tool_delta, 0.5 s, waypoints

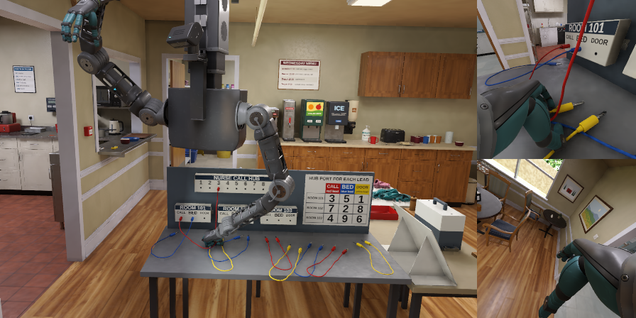R -505 -143 1207, 0 100 0, -26 0 -97, 96, tips 15 -12 123, 21 106 124, 4 106 125, -13 107 122. L -112 813 1751, 9 87 48, 98 0 -18, 22, tips 16 -21 107, 17 -72 108, 6 -44 74, -10 -41 67. Base. Camera 812, 0 19 98, 100 -3 0

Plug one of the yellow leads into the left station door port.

R500500500 L510499510506500489491t501494498i501505498m500500500r500500499 B500500500
